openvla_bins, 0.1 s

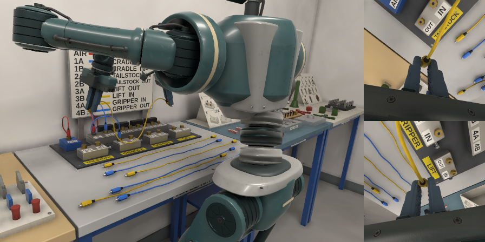R -52 -83 1142, 16 88 45, -48 -33 81, 13. L -305 -46 906, -32 92 21, 88 37 -29, 13. Base. Camera 408, 6 -97 -25

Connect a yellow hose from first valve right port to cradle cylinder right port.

114 123 129 123 128 138 0 136 123 137 141 123 122 0 128 128 128
